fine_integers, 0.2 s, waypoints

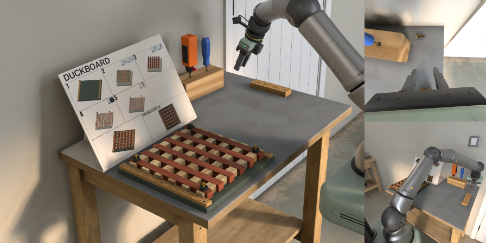R 687 -232 69, 38 8 -92, 12 -99 -3, 39. Base. Camera -463 1446 897, 58 -67 -46, -77 -64 -4
68682,-23159,6863,-30216,-1738,-6018,3886,0,0,0

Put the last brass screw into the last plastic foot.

72617,-22495,5723,-30130,-1791,-6203,3886,3,6,1
